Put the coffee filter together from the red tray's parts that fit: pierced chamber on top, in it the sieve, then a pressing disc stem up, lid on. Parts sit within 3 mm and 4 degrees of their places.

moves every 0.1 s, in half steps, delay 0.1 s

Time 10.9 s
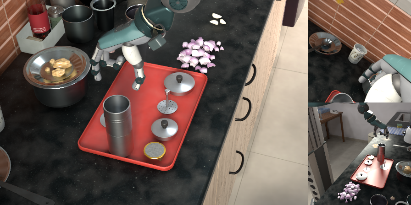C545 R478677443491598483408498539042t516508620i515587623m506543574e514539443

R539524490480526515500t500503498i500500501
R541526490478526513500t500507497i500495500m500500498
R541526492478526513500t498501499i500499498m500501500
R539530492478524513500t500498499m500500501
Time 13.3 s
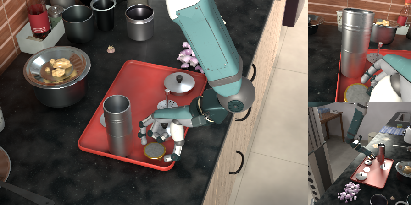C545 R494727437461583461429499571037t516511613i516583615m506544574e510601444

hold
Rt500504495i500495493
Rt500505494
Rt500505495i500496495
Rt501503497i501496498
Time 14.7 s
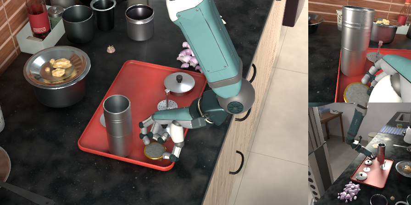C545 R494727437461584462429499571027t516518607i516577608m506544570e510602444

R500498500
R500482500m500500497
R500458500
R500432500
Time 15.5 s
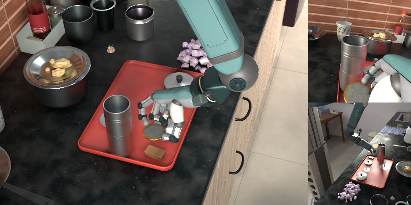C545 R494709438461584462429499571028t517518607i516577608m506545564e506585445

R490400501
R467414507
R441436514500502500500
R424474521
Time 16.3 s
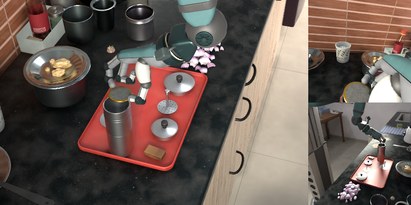C545 R477688442460584462430499572028t517518607i516577608m506545564e507559446

hold
hold
hold
R500502500502498498500
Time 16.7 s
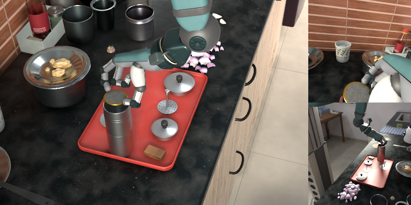C545 R475691443460584462430499572028t517518607i516577608m506545564e507561446

R500504500506494497500
R500506500508492497500
R500506502508492497500
R500506502508492497500
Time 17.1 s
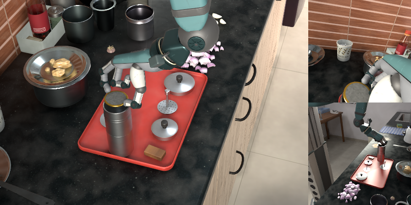C545 R475692443463586464428498569028t517518607i516577608m506545564e507561446

R500508500508492497500
R500512500506494497500
R500514500504496497500
Rt499503500
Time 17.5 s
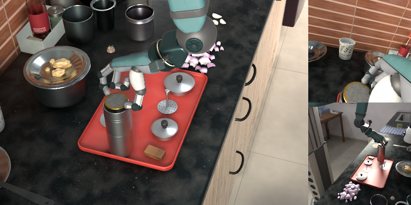C545 R475694443467588467424496565028t517518607i516577608m506545564e507562446

hold
hold
Rt500502499i500498499
R500498500t501501499i500501500
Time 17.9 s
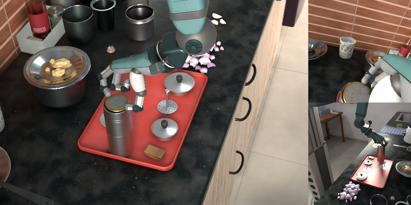C545 R475694443467589467424496565028t516517607i516576607m506545564e507563446

Rt500498500i500503501
Rt500496502i499504504
Rt499496503i499503503m500499502
R500496500m500499505
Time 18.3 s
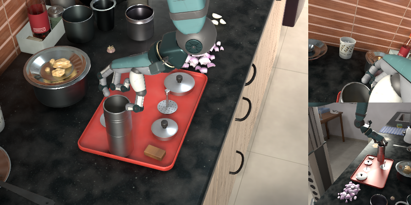C545 R475694443467589467424496565032t516515608i516580610m506545564e507563446

R500484500m500499507
R500468500m500500506
R502450500m500500505
R500440500
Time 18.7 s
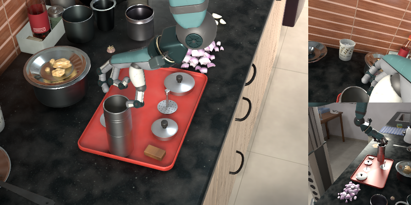C545 R475690443467589467424496565033t515513610i515580610m506544572e507559446

R500448500
R500464500m500500501
R500480500
hold
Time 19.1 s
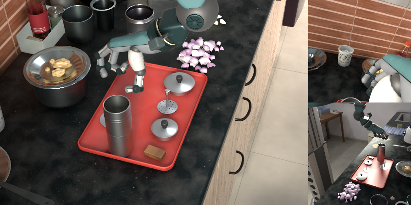C545 R476680443467589467424496565033t515513610i515580610m506543574e510549445

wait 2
Ri500501502
Rt501496506i499506508
Rt502488512i499515513
Rt501480513i500520511
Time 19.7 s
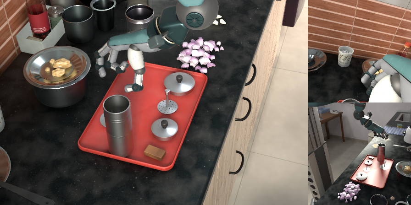C545 R475680443467589467424496565038t516511613i514585617m506543574e510548445

Rt497480507i501516505
Rt501487501
Rt499494499i501503499
hold
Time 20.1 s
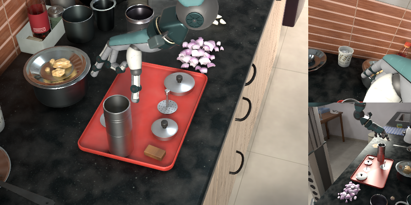C545 R475680443467589467424496565069t516489623i515604624m506543574e510548445

Ri500501500
hold
hold
R510512513506498497500t500504501i500495501
R522524525511496492500t500512502i500488502
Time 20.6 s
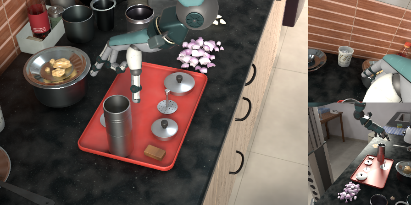C545 R476680443467589467424496565072t515488623i515606624m506543574e510548445

R535538544517494490500t500513501i500486501
R544548556522492487500t500513500i500487500
R551554563524490482500t500510500i500488500
R552556565523490480500t500512500i500488500
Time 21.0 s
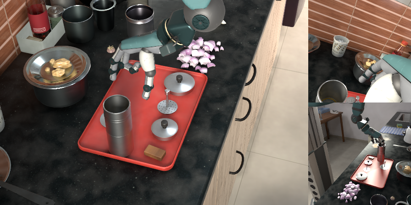C545 R483689453476595478420494560047t515503624i515588625m506543574e510553452

R552558565523490480500t500513500i500487500
R554558565521490481500t500511500i500488500
R552556565520490481500t500509500i500495500
R549550560518490481500t500508500i500495500
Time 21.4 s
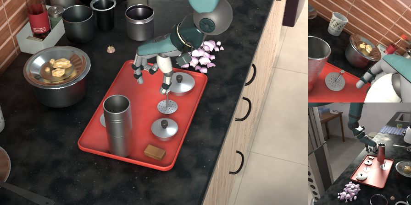C545 R495701466491599492415496553026t515517625i515573625m506543574e512562463

R539540549512492486500t500503499i500493499m500500499
R527526535509496491500t500502500i500497500m499500500
R515514518t500507499i500494499m500500499
Rt501515497i502487497m500500497
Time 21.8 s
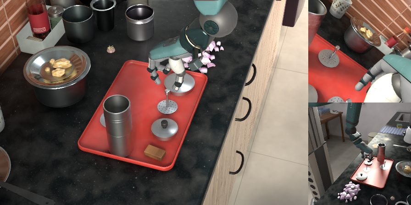C545 R502708475500600500413500549019t515522624i515568625m506543574e515569472

R501500504t500501500i500502500m500500501
Rt500495501
hold
hold
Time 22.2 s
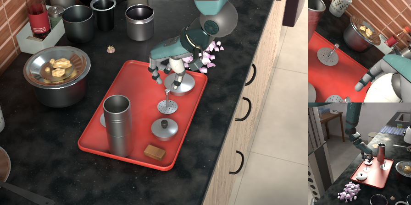C545 R502709476500600500413500549015t515526624i516568625m506543574e515569473

R500512500t500505500i500497500
R500524500t500506500
R502530500t500506500
R500526500t500505500i500497500
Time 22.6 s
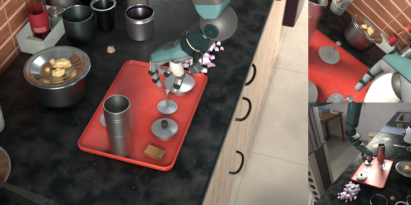C545 R502712476500600500413500549011t515529624i516567625m506543575e515572473

R502516500t500504500i500497500
Rt500504500
Rt500504500i500497500
Rt500504500i500497500
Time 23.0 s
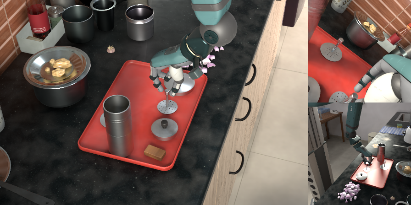C545 R502714476500600500413500549005t516534624i516564625m506543575e515575473

Rt500504500i500497500
Rt500505500i500496500
Rt499500500i499500500
Rt500504498i500497499m500500499
Rt501508497i501493498m500500497
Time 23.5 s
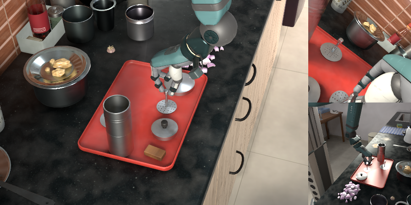C545 R502714476500600500413500549001t515537625i516562626m506543575e515575473

Ri501493498
Ri501493498m500500497
Rm500500497
R500496500m500500497
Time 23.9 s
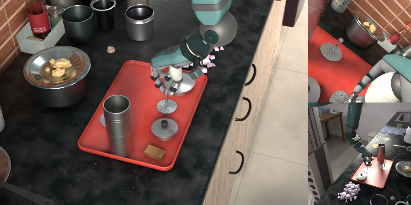C545 R502714476500600500413500549000t515538624i516561625m506544571e515575473

R500476500m500500497
R498452498500498500500
R495422495m500500497
R492402489500496500500
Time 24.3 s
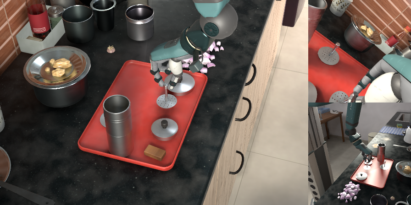C545 R502708476500600500413500548000t515538624i516561625m506544568e515570473

R483394480500492498500t500507498m500500497
R475396469500488498500
R461404455500484500500m500500497
R451416440500480500500
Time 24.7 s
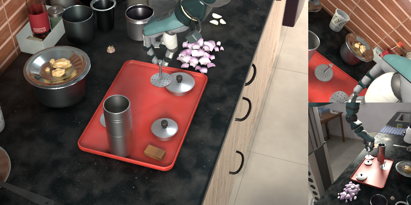C545 R498686471500600500410500543000t515538624i516561625m506544565e517549467

R441438426500476500500
R436456416500474500500t501507498m500501499
R431476413498474500500
R434488417500476500500
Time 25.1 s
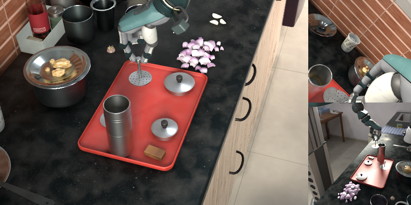C545 R486674456500600500404500526000t515538624i516561625m506544563e518535453

R448498431500480500500
R463502451500486500500
R480502473
hold
